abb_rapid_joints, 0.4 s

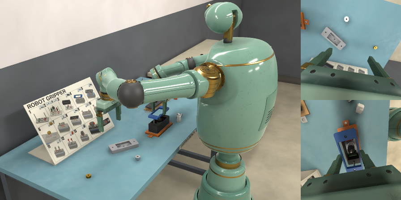R joints 71 10 -81 100 109 -122 37, 386 15 108, 1 -1 -100, -100 -2 -1, 55. L joints 109 68 -110 109 122 -98 70, 431 361 187, 1 0 -100, 0 100 0, 110. Torso joints 381. Base. Camera -373 1303 845, 49 -77 -41, -85 -53 -2
T_ROB_R: MoveAbsJ [71.1,9.9,-81.2,99.5,109.1,-122.2,37.1], vmax, fine, tool0;
T_ROB_R: g_MoveTo 54.7;
T_ROB_L: MoveAbsJ [109.1,68.2,-110.1,109.1,122.1,-97.6,69.6], vmax, fine, tool0;
T_ROB_L: g_MoveTo 110.0;
Set_torso [380.8];
Set_base [0.0,0.0,0.0];

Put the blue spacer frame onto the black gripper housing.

T_ROB_R: MoveAbsJ [70.2,9.8,-81.3,99.2,107.7,-121.7,36.4], vmax, fine, tool0;
T_ROB_R: g_MoveTo 44.3;
